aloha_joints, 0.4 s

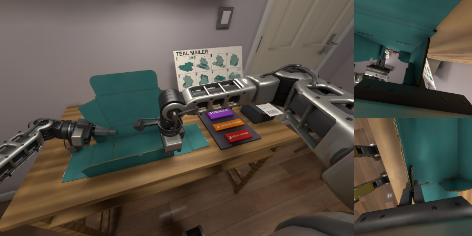R joints 86 33 -96 117 -101 79 -6, 378 -67 51, 9 9 -99, 100 0 9, 7. L joints 52 37 -53 62 -51 72 -89, 530 122 56, 0 -94 -34, 100 0 0, 3. Torso joints 353. Base. Head -17 41. Camera 120 -25 433, 72 -22 -66, -29 -96 0
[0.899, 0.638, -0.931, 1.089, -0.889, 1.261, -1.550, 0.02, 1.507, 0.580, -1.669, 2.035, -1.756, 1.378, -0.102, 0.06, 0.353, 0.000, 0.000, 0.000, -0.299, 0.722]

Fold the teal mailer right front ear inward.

[0.896, 0.636, -0.936, 1.104, -0.894, 1.245, -1.536, 0.01, 1.585, 0.560, -1.615, 1.956, -1.601, 1.488, -0.190, 0.60, 0.353, 0.000, 0.000, 0.000, -0.297, 0.722]
